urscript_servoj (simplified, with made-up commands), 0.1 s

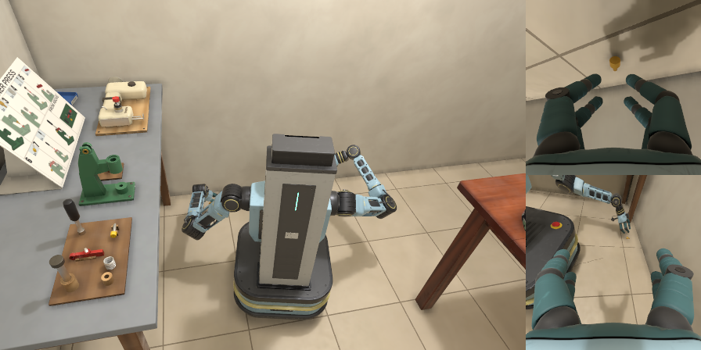R joints 34 56 -21 110 122 -80 25, 420 -141 429, -7 89 -46, 98 16 15, 112, tips 19 -66 131, 19 66 131, -19 66 131, -19 -66 131. L joints -7 40 3 90 -131 51 75, 494 425 88, 55 -9 -83, 16 99 0, 32, tips 19 24 131, 19 -24 131, -19 -24 131, -19 24 131. Torso joints 43. Base. Camera -959 121 1574, 75 0 -66, 3 -100 4
right: servoj([0.5895, 0.9852, -0.3586, 1.9244, 2.1285, -1.3994, 0.4306])
right: rq_move(0)
right: set_thumb([0.019, -0.066, 0.131])
right: set_index([0.019, 0.066, 0.131])
right: set_middle([-0.019, 0.066, 0.131])
right: set_ring([-0.019, -0.066, 0.131])
left: servoj([-0.1268, 0.7045, 0.0527, 1.5711, -2.2879, 0.8961, 1.3168])
left: rq_move(182)
left: set_thumb([0.019, 0.024, 0.131])
left: set_index([0.019, -0.024, 0.131])
left: set_middle([-0.019, -0.024, 0.131])
left: set_ring([-0.019, 0.024, 0.131])
set_torso([0.043])
set_base([0.000, 0.000, 0.0000])

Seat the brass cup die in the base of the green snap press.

left: servoj([-0.1900, 0.6247, 0.0737, 1.5002, -2.2321, 0.6342, 1.1787])
left: rq_move(181)
left: set_middle([-0.019, -0.023, 0.131])
left: set_ring([-0.019, 0.025, 0.131])
set_base([0.000, 0.000, -0.0001])
